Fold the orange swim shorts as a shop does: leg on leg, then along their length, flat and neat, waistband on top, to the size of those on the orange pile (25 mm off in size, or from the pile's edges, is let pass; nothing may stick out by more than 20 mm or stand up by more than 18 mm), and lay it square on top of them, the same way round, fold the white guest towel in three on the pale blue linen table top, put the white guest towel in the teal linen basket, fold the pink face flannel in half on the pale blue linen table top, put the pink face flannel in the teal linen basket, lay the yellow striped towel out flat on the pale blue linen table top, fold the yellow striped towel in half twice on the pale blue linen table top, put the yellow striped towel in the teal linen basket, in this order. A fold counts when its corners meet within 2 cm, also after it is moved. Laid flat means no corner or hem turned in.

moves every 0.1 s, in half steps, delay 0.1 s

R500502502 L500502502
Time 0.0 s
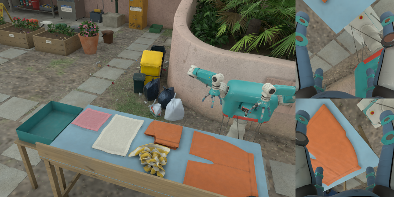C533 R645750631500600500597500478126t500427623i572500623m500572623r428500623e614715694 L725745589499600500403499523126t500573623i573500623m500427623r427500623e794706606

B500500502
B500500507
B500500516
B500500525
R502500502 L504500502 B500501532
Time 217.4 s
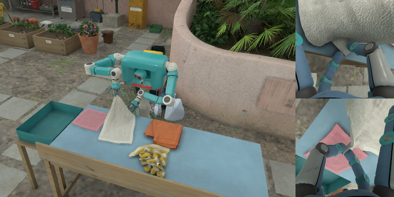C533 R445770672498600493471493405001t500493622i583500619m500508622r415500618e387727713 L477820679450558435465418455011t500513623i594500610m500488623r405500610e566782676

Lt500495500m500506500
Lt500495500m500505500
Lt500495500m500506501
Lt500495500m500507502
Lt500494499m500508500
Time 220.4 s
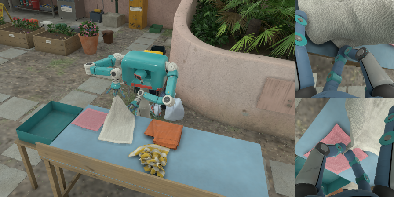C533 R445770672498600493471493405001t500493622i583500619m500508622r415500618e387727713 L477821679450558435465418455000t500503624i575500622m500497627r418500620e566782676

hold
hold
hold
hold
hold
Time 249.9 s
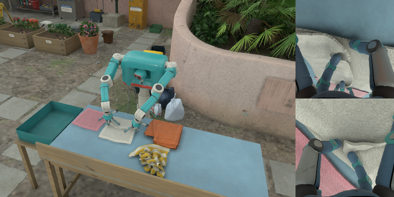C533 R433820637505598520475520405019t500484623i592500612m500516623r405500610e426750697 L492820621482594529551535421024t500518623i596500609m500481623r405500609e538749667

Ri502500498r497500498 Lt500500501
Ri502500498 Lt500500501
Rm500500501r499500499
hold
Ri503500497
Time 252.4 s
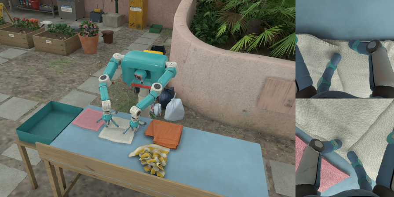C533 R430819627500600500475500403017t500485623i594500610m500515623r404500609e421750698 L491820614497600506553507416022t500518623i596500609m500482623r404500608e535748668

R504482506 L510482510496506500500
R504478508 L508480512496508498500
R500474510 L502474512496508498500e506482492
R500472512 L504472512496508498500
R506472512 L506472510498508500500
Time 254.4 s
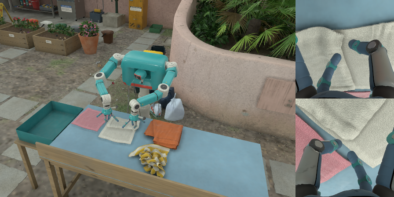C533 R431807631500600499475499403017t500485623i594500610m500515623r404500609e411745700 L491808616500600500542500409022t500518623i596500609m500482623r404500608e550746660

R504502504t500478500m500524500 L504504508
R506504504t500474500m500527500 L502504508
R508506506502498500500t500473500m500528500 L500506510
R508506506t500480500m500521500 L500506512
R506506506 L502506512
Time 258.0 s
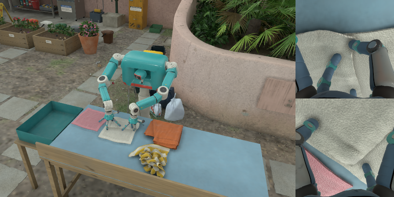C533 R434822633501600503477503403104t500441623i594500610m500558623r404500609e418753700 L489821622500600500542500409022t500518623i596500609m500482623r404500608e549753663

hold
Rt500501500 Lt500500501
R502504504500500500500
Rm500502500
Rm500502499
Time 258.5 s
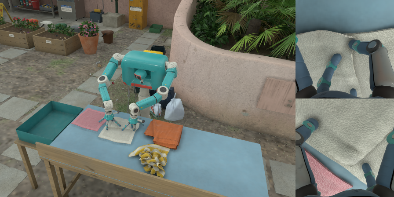C533 R434822633501600502477503403104t500441623i594500610m500558623r404500609e418753700 L489822622500600500542500409022t500518623i596500609m500483623r404500608e549753663

Rt500497500m500506499
R502504506500498500500t500487500m500516499
R500504510500496500500m500519498 Lm500499500
R500504510500496500500t500489499m500517497
R500504510500496500500t500493498m500511497
R500502510500496500500t500496499 Lm500499501
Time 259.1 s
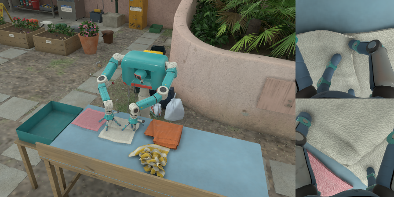C533 R434822634501600502479502402126t500429623i594500610m500576622r404500609e416753701 L489822622500600500542500409022t500518623i596500609m500482623r404500608e549753663

R500502510500496502500t500499499m500501499
R500502510500496502500t500501500m500494502
R500502510500496500500m500493503
R500502510500496500500t500501501m500494502
R500502510500496500500t500501501m500495502e490494502
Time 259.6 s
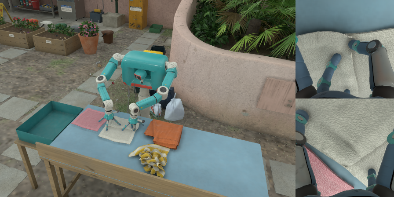C533 R434822636500600502483503402126t500427622i595500610m500577621r404500609e413754702 L489822622500600500542500409022t500517623i596500609m500482623r404500608e549753663

R500502506500496500500t500502501m500495502 Lt500501500
R502502504m500495502
Rm500495502
hold
hold
R502502500504502500500t500509501i502500499m500490501
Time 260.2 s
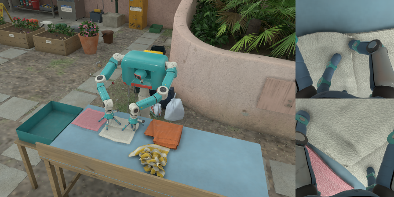C533 R434822637501600502485502401126t500428623i595500610m500573623r404500609e412753702 L489822622500600500542500409022t500518623i596500609m500482623r404500608e549753663

R504500498508502500500t500512500m500487500
R504500496512502498500t500511500m500488500
R504500496512504498500t500508499m500488500
R504502500t500506501i499500501m500484503r502500501
R504504500504502500500t500516501i495500504m500468502r504500504
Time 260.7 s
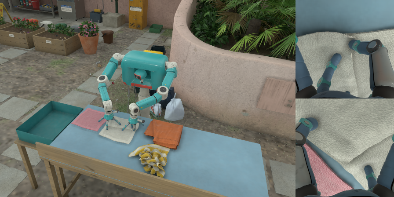C533 R434821635502600509483509402110t500441623i596500609m500564622r404500609e418752700 L489822622500600500542500409022t500518623i596500609m500482623r404500608e549753663

R504504500504502500500t500525499m500457497r505500504
R506506500504504500500t500495499i502500499m500500499r498500498
R504506498t500495499m500497499r497500498
R502502496504502500500t500505498i499500501m500490497r501500501
R502504496504502500500t500499499i502500499m500513500r498500498
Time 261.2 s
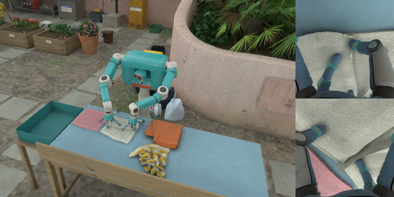C533 R434821634502599510481510402075t500450624i595500610m500539623r406500610e423751698 L489822622500600500542500409022t500518623i596500609m500483623r404500608e549753663

R504504498t500490500m500526501
Rm500533500
Rm500531498
Rm500527496
R500508508m500521496 Lm500498501
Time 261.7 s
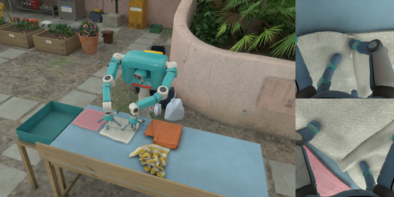C533 R434821632502599511480511403096t500444624i596500609m500553623r404500608e430750696 L489821623500600500542500409022t500518623i596500609m500483623r404500608e549753663

hold
Rm500507499
Rm500501501
R502500504500500500500m500496502 L504502502
Rm500493503
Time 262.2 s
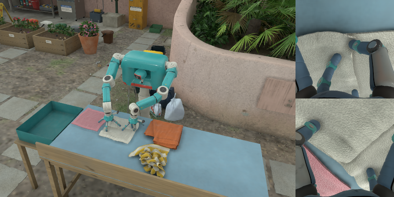C533 R434821632502599511480511403115t500444624i596500609m500571620r404500608e430750696 L489822623500600500542500409022t500518623i596500609m500482623r404500608e549753663

Rm500492503 Lt500500501
Rm500491502
Rm500489502 Lm500498500
Rm500487502
Rm500487502 Lt500501500
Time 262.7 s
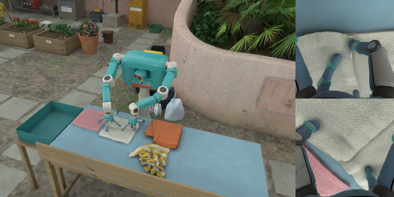C533 R434821631502600510480510403108t500443623i596500609m500565622r404500608e430750696 L489821622500600500542500409022t500517624i596500609m500482623r404500608e549753663

Rm500487502
Rm500488502 Lm500499501
hold
Rm500491501
hold
Lm500499501
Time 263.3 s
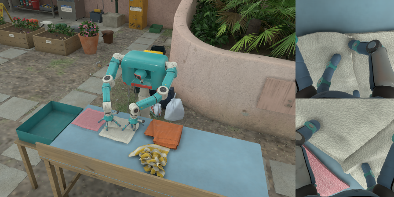C533 R434821631502600510480510403098t500444624i596500609m500555623r404500608e430750696 L489822622500600500542500409022t500517623i596500609m500482623r404500608e549753663

Rm500495501
Rm500496501 Lt500502500
R502506510500500500500m500497501
R502508508498500500500
R502510508498500500500m500498501
R502512508498500502500m500499501
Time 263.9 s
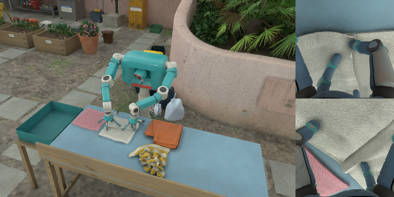C533 R434821631502600508480508402096t500444624i596500609m500553623r404500608e428750697 L489821622500600500542500409022t500518623i596500609m500482623r404500608e549753663

R502512506498500502500m500500501
R502514506498500500500m500502501 Lm500499500
Rm500503501 Lt500500501
Rm500505501
Rm500506500
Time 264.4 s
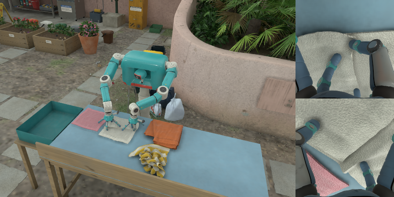C533 R434822630501600503480503402095t500443623i596500609m500551623r404500608e424751698 L489821623500600500542500409022t500518624i596500609m500482623r404500608e549753663

Rm500507500
Rm500508500
Rt500501499m500508500 Lm500499501
R500512508t500492499m500518499
R500512510502498500500t500481498m500529496
R500512512t500481498m500530494
R500512514504498500500m500522493
R500508512504498500500t500496499m500512495
R500506510504498500500t500501501m500505498
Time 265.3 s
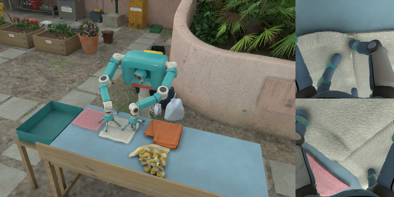C533 R434823632501600503481503402126t500425621i596500609m500579620r404500608e421752699 L489821622500600500542500409022t500518624i596500609m500482623r404500608e549753663

R500504508502498500500t500503502m500500501 Lt500500499
R500504510t500504502m500497502
R500504510500498500500m500494503 Lm500499500
R500504510502496500500t500503501m500492504
R500506510m500490504
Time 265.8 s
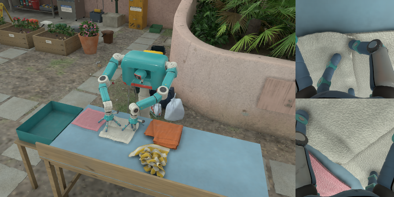C533 R434823633501600504483504402126t500427623i596500609m500583619r404500608e419752700 L489822622500600500542500409022t500518623i596500609m500482623r404500608e549753663

R500506510500498500500m500489505 Lt500501501
R500506510500498500500m500488505
Rm500488505
Rm500488505
Rm500488505
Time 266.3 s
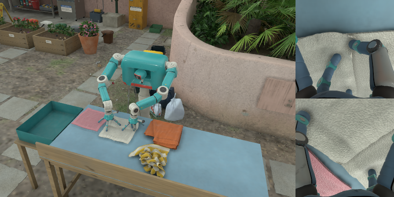C533 R434823634501600504485504401126t500428623i596500609m500578621r404500608e417753700 L489822622500600500542500409022t500518623i596500609m500482623r404500608e549753663

Rm500487505
Rm500487505
Rm500487505
R500504508m500487504 L502498504
R500496508m500487504 L504492504
R500488506t500501501m500488504 L504484502m500500501
R502480504 L504478502t500499500
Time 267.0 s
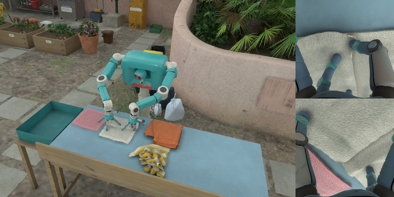C533 R433822634501600503485503401126t500429624i596500609m500570624r404500608e416752701 L489821623500600500542500409023t500518623i596500609m500482623r404500608e550753663

R504482504t500499500m500496501 L504482504m500501500
Rm500506498
Rt500498499m500509497
R502500502t500499499m500509497
hold
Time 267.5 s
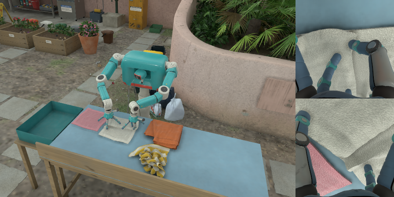C533 R433819634501600504485505401126t500428624i596500609m500567625r404500608e415751701 L489817622500600500542500409022t500517623i596500609m500482624r404500608e551752662

hold
hold
R502500500
hold
R504500502
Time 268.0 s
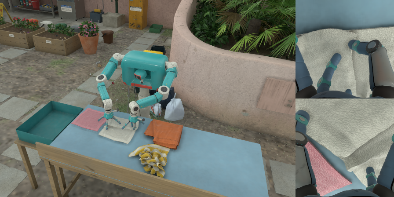C533 R433819634501600505485505401126t500427623i596500609m500572623r404500608e415751700 L489817622500600500542500409022t500517623i596500609m500482624r404500608e551752662

hold
hold
R502490504t500507500m500493500 L502492502500502500500t500503500m500497500
R502480504t500513500m500488500 L502482502500506500500
R502478502t500512500m500489500 L504480504500514500500
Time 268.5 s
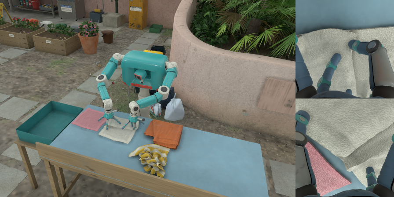C533 R434818634501600505485505401126t500429623i596500609m500570623r404500608e415751700 L489817622500600500542500409023t500518623i596500609m500482623r404500608e551751662

R504482502498502502500t500509500m500489500 L506484502500522500500
R504482502498504502500t500506500m500489500 L506484500498526500500
R504482504498504500500t500505500m500489500 L506484502498528500500
R506484504498504500500t500505500m500489500 L506486502500528500500
R508486504t500506500m500489500 L506488500500526500500
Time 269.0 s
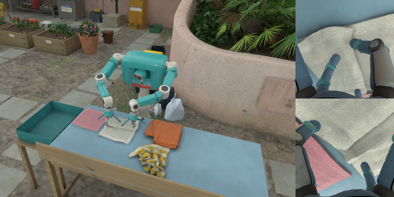C533 R434813634500600503483503402094t500445623i596500609m500552623r404500608e412748701 L490812622500600500523500403027t500520623i596500609m500479624r404500608e552749661

R508488502498502500500t500507500m500489500 L506488500500526502500
R510488504498504500500t500508500m500488500 L508490502500528502500
R510490504t500508500m500488500 L510492502498528500500
R510492504500504500500t500507500m500487500 L510492500498526500500
R512494502t500511500m500487500 L508494498500524500500
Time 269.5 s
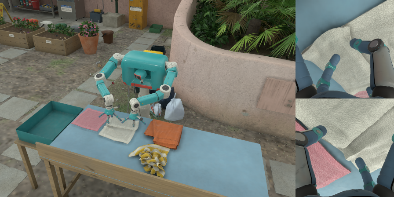C533 R436809634500600502480502402066t500456623i596500609m500535624r404500608e411747701 L491809622500600500497500400027t500520623i596500609m500479624r404500608e554747660

R512496502498502502500t500512500m500492500 L506496500500522500500
R508498502498502502500t500513500m500494500 L506498500500518500500
R506500504t500513500m500496500 L508500500498514500500
Rt500503499m500493498r500500501
Rt500510496i497500503m500483493r502500502 L504502504500502500500
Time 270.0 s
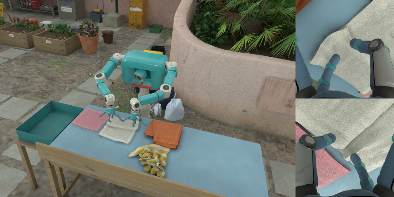C533 R438808634500600501478501403036t500473624i596500609m500523624r404500608e412747701 L492808621500600500478500402027t500520623i596500609m500479624r404500608e555747659

R502500502t500503499i501500500m500496499r500500501
Rt500510497i497500502m500491496r503500503
Rt500500502i501500499m500508503r499500499 L504500502 B501500500
Ri502500498 B508500499
Ri502500498 B522500496
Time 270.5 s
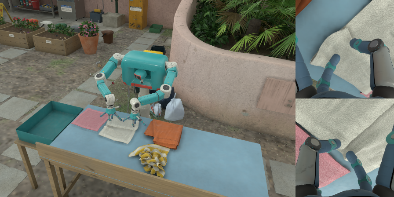C533 R438808634500600501478501403016t500483621i593500612m500512620r405500610e412747700 L492808621500600500477500403027t500520623i596500609m500479624r404500608e554747659

Ri503500497 B536500493
B547499492
B554499492
B557499495
B554499494
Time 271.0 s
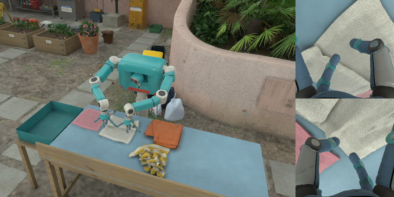C533 R426811613500600503474503403027t500480623i593500611m500520623r405500610e403747685 L480811598501600502474502403027t500520623i596500609m500479624r404500608e547746638

L507474546 B545499491
R515488530 L478480553 B533499490
L476486549 B519499491
L483488545500520508500
R536494501 L487494536
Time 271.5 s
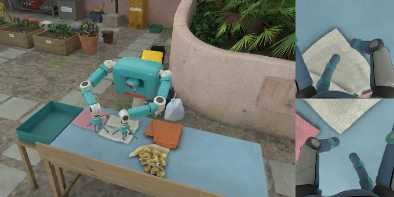C533 R416808599500600501471501404027t500480623i593500611m500520623r405500610e392746668 L475808580502600499478500403028t500520623i596500609m500479624r404500608e543746616

R510500504
L487494526500508502500
hold
hold
L493494520500508502500
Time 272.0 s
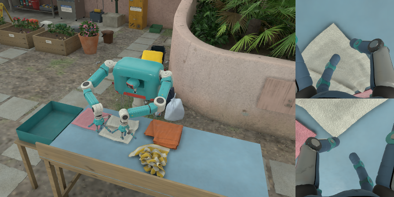C533 R420808598500600501473501404027t500480623i593500611m500520623r405500610e393746667 L473808582500600500473500404028t500520623i596500609m500479624r404500608e542746616

hold
R504500506
hold
R504500508 L497496522 B500500500
R504502508 L501500520
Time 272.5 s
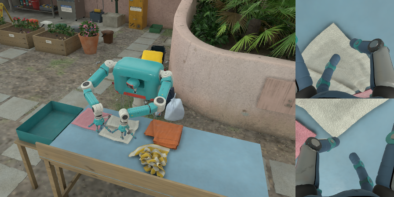C533 R420808598500600501473501404027t500480623i593500611m500520623r405500610e393746667 L473808582501600500473500404028t500520623i596500609m500479624r404500608e542746616

R502506510502502500500 L503504520502508502500
R498510514502504500500 L507506520
R497514516502504498500 L509508522502508502500
R499514516502504498500 L509510520502510502500
R500514514504504500500 L509512520504510502500
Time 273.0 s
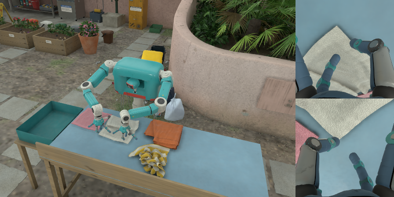C533 R419810600501600502471502404027t500480623i593500611m500520623r405500610e392748668 L476810582501600501472501404028t500520623i596500609m500479624r404500608e544748616

R500516512504504500500 L507512520504510502500
R502516512 L505512520504510502500
R502514512502502498500 L503510520
R502514510502504498500 L499510520502508502500
R504514508502504498500 L497510520502510502500
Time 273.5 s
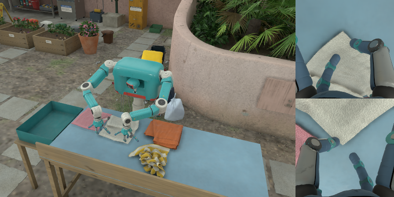C533 R418815602502600505468505405027t500480623i593500611m500520623r405500610e391750669 L479815582501600505469505405028t500520623i596500609m500479624r404500608e545750616

R506514506502502500500 L495510522502510502500
R508514506 L493510522
R508514508 L491510522
R508514508 L491508524
R508512506 L491506524500508504500
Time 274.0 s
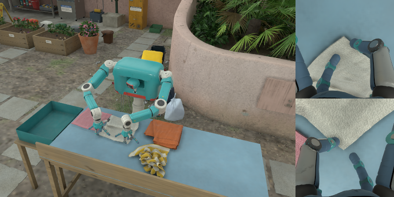C533 R418819602502600507465507406027t500480623i593500611m500520623r405500610e393753669 L479819582502600506467507406028t500520623i596500609m500479624r404500608e544752617

R510510506 L491506522
R510508508 L491504522
R510506508 L489502524
R510504506 L489498526
hold
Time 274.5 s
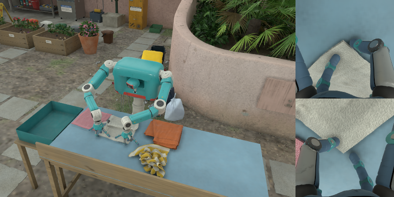C533 R418823602502600507465507406027t500480623i593500611m500520623r405500610e394754669 L479823582502600507467507406028t500520623i596500609m500479623r404500608e543754618

hold
Lt500501500
hold
R510498508t500505500i503500497m500496500 Lt500495500m500505500
R510500510 L491496526t500495500
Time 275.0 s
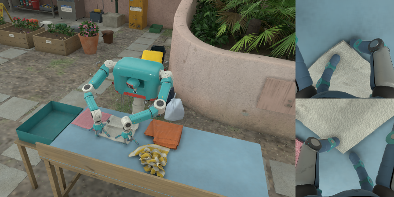C533 R418823602502600507465507406027t500480623i593500611m500520623r405500610e394754669 L479823582502600506467507406027t500520623i596500609m500480623r404500608e543754618

R508500512t500505500m500495500 L493496528t500495500m500505500
R506500512t500505500m500495500 L495496528t500495500m500505500
R506500510t500505500m500495500 Lt500495500m500505500
R506500510t500505500m500495500 L495498526500506502500t500494500m500505500
R504502510t500505500m500494500 L495498526t500493499m500501499
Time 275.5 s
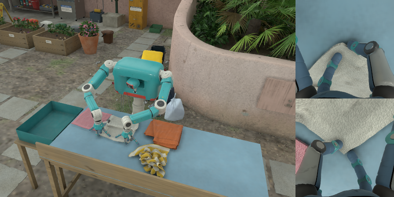C533 R418823603502600506466507406014t500487623i593500612m500515623r405500610e393755670 L479823583502600506467507406017t500515624i596500609m500484624r404500608e544754618

R504502512t500505500m500493499 L497500526t500494497m500507497
Rt500506500m500492499 L497500526t500485491i497500503m500520489r502500502
R504504512t500507499m500497498 L497500526t500478485i495500504m500531479r504500504
Rt500507496m500489494r499500499 L495498526t500479485i495500504m500529478r505500504
R504506510t500516490i501500499m500475485r501500501 Li495500504m500526480r505500504
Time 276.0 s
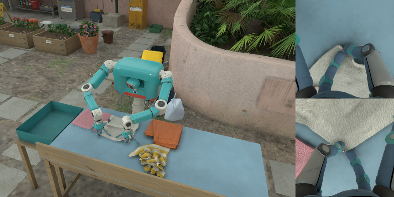C533 R419822604502600506466506406008t500492625i593500612m500513625r405500610e392755671 L480823584502600506467507406000t500506621i594500611m500493620r405500610e545755618

Rt500522484i499500501m500465476r503500503 Li495500504r505500504
Rt500523482i496500503m500464472r506500504 Li495500504r505500504
Rt500523483i496500503r506500505 Li494500504r506500504
Ri495500503r505500504 Lr506500504
Ri495500503r506500504 Li497500502r505500503
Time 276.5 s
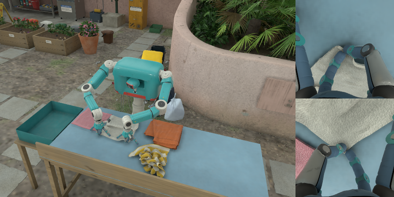C533 R418823605502600506466507406002t500494623i589500615m500510624r411500614e392755671 L480823585502600506467507406000t500506620i586500616m500493620r413500616e546755618

Ri495500503r504500503 Li496500502r505500503
Ri494500503
R504500506i494500503r502500501 L495492518r503500502
R504496506i494500503r501500500 L495488518500504502500i497500501
R504490506i495500503 L495484518i497500502
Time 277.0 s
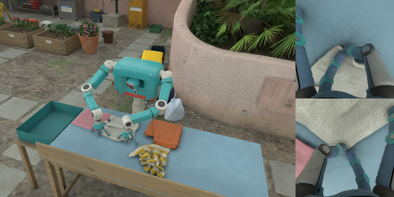C533 R418823605502600506466507406002t500494623i581500619m500510624r416500618e392755671 L480823585502600506467507406000t500506621i580500620m500493620r420500620e546755618

R504486504i496500502r502500501 L497480520i496500502r499500499
R504480502500502500500m500469474r505500503 L497478520
R504480502 L497478520i499500500r499500499
R504482504 L497478520i499500500r502500501
R504482504 L497478518500504502500r503500501
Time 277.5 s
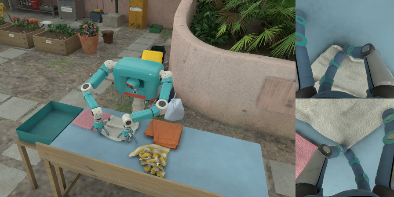C533 R419819604502600506465507406000t500496622i575500622m500508623r420500620e391753670 L480819586502600506467507406000t500506621i576500622m500493620r420500620e547753617

R504482504 L497480518
R504486504 L499484518r502500501
R504490504 L499488516r502500501
hold
hold
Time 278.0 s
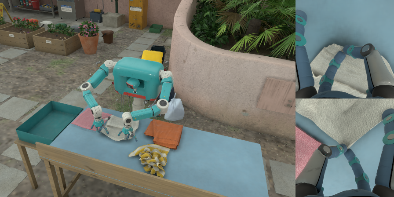C533 R419815604503600506465507407000t500496622i575500622m500508623r422500621e390752670 L480815586502600506467507406000t500506621i575500622m500493620r423500621e548752616

L498496514
hold
hold
hold
hold
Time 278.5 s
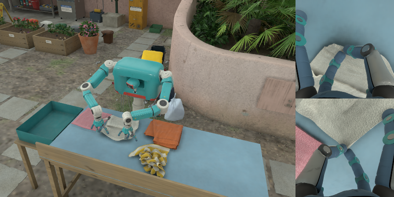C533 R419815604502600506465507406000t500496622i575500622m500508623r422500621e390752670 L480815587502600506467507406000t500506621i575500622m500493620r424500622e548752616

R502500504 L498498512
hold
hold
L498496512
hold
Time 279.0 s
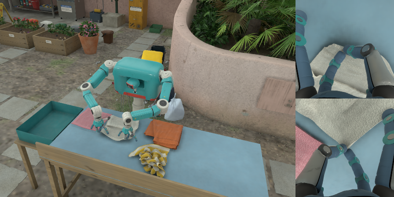C533 R418815604503600506465507406000t500496622i575500622m500508623r422500621e390752670 L480815586502600506467507406000t500506621i575500622m500493620r424500622e548752616

R504498504
R504494506 L498492514
R506488506 L499486516
R506482508 L499482518
R506478510498498502500 L501478518498506502500
